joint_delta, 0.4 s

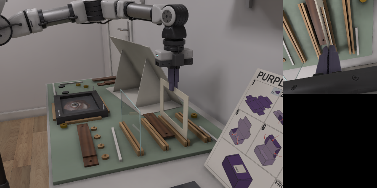R joints -9 99 97 74 78 86 25, 778 -292 173, -2 0 -100, 100 1 -2, 1. Torso joints 686. Base. Camera 421 -1123 456, 27 91 -32, 95 -30 -4

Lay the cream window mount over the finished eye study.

R466556451533431598567499 B500500500
